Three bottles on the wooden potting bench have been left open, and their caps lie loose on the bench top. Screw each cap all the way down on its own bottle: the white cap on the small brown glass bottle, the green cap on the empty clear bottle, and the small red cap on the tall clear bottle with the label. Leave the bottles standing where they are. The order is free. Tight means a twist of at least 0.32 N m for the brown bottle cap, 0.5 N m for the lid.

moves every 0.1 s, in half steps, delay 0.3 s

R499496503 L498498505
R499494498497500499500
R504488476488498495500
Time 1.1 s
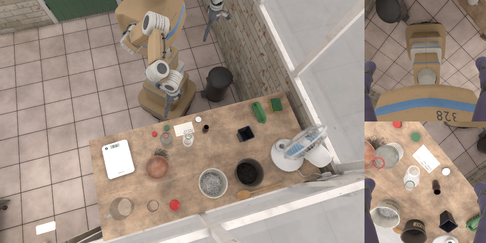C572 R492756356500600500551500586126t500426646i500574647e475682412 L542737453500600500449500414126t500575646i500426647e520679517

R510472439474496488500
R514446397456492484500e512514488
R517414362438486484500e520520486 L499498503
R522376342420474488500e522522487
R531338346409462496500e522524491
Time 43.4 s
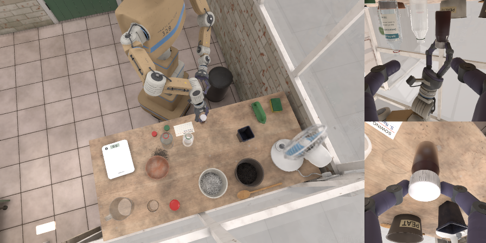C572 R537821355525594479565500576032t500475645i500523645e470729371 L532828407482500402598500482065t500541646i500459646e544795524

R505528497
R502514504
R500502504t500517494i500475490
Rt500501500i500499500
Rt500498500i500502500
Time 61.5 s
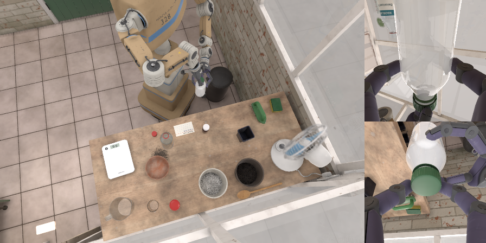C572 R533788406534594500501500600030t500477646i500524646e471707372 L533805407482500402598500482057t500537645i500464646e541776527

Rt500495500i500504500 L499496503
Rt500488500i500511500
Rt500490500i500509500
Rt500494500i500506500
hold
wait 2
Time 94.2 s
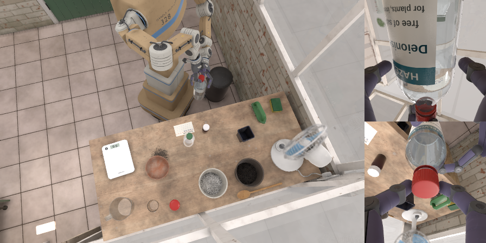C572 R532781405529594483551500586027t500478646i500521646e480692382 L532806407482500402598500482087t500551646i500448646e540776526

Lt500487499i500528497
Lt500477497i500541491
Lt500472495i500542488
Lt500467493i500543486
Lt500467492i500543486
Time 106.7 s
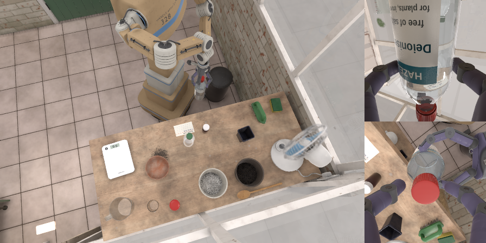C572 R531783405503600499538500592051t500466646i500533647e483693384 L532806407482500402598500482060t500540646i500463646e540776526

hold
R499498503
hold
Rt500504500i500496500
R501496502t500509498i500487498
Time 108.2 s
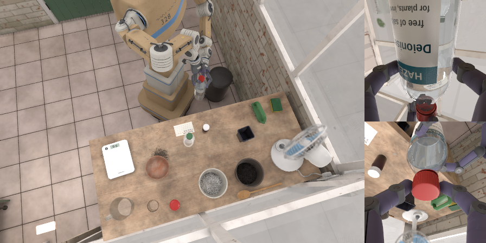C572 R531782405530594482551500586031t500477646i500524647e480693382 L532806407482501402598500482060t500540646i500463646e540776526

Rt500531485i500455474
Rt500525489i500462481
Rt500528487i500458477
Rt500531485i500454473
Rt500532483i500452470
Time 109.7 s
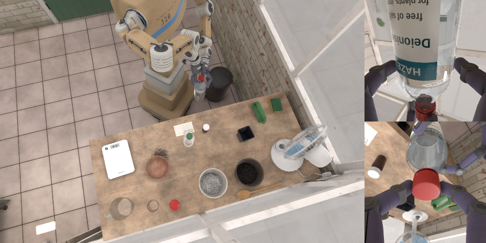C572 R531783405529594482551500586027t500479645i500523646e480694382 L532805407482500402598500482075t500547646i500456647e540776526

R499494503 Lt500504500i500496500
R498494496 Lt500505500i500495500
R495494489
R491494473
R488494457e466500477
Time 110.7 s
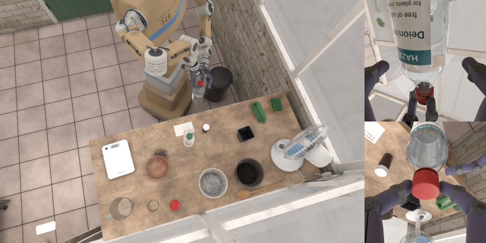C572 R529783395529594483551500586028t500478646i500523646e473695376 L532806407482500402598500482096t500557646i500444647e540776526

R430490390e389520470
R421488390t500518493i500473489e385524479
R416488394t500522491i500469486e394526490
R413492396t500525489i500464482e403532497
R412496399t500528487i500460479e414536502
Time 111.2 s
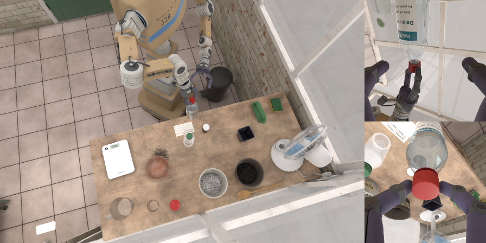C572 R515783368530594483551499586028t500478646i500523646e446700365 L532806407482501402598500482096t500557646i500444647e541776527

R416500408t500531485i500457475e432530507
R426502418t500533482i500453470
R437502431
R450504444
R462508459
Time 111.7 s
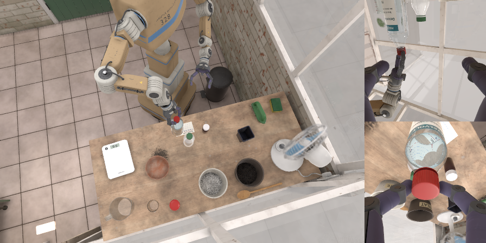C572 R493784341530594483551499586027t500479646i500522646e421708365 L532806407482500402598500482096t500557646i500444647e541776527

R471514470
R480524483
R490530494t500527487i500459477
R496524502t500521491i500466484
R498512505t500514495i500477491
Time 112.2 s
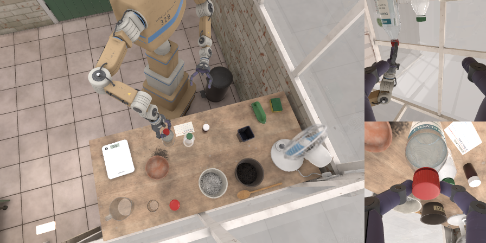C572 R481788326530594483551500586026t500479645i500522646e415713366 L532806407482500402598500482096t500557646i500444647e541777527

R498500505t500505499i500492498
Rt500499500i500501500
Rt500498500i500503500
R497496504t500496499i500504499
Rt500488499i500511499
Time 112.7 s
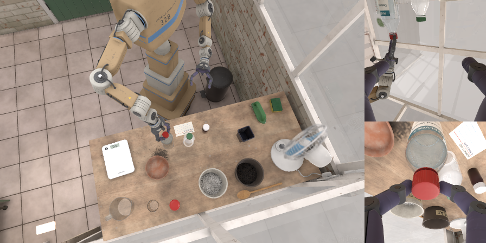C572 R479794325530594482551500586028t500478646i500523646e415714366 L532806407482500402598500482096t500557646i500444647e541777527

Rt500489500
Ri500507500
Rt500498501i500502501
hold
hold
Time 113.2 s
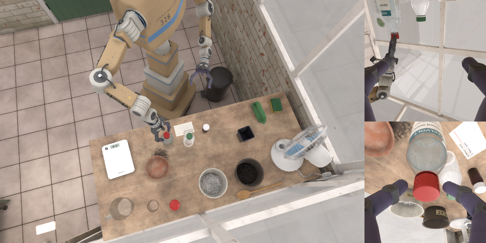C572 R479794325530594482551500586049t500467645i500533646e415714366 L532806407482500402598500482096t500557646i500444647e541777527

Ri500499500
hold
hold
R495482507
R490468512t500494500i500505500
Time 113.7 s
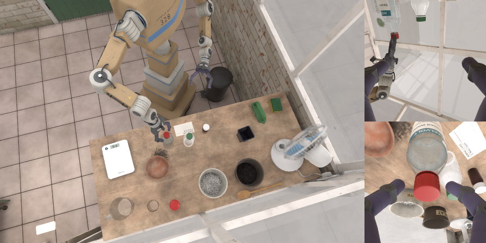C572 R479794325529594482551500586053t500465646i500535647e415714366 L532806407482500402598500482096t500557646i500444647e541777527

R478452524t500486500i500514500
R469440537
R463444556
R461458566
R468472561e468510516 Le496498493
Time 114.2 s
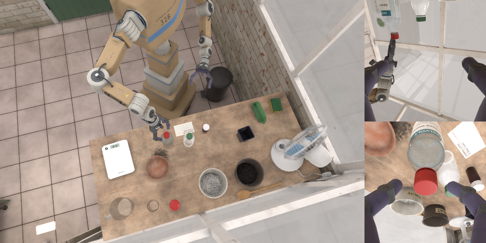C572 R477789326530594482551500586063t500459647i500539647e411715367 L532806407482500402598500482096t500557646i500444647e541777527

R475480548e474494515 Le496498493
R483486533e482490509
R490490516e491494504
hold
R500496504
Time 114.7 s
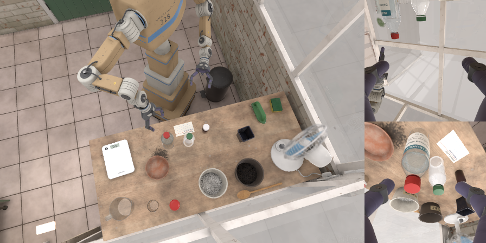C572 R469779340530594482551500586080t500451646i500548647e401718372 L532805407482500402598500482096t500557646i500444647e541776527

hold
hold
hold
hold
hold
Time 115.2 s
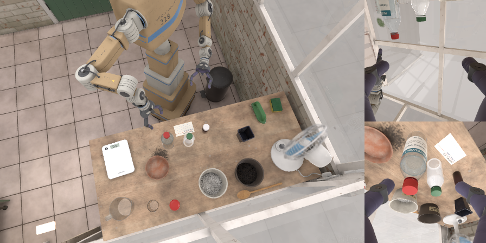C572 R468778341529594482551500586080t500451646i500548647e399718373 L532806407482500402598500482096t500557646i500444647e540776526

hold
hold
hold
hold
hold
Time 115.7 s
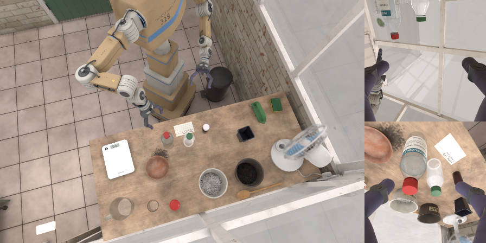C572 R468778342529594482551500586080t500451646i500548647e399718373 L532806407482500402598500482096t500557646i500444647e540776526

hold
hold
hold
hold
hold
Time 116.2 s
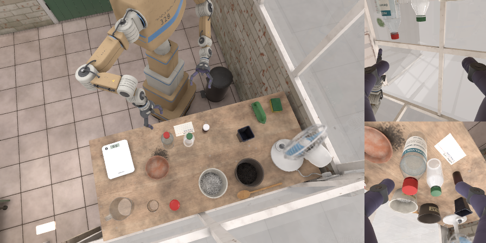C572 R468778342529594482551500586080t500451646i500548647e399718373 L532806407482500402598500482096t500557646i500444647e540776526

done
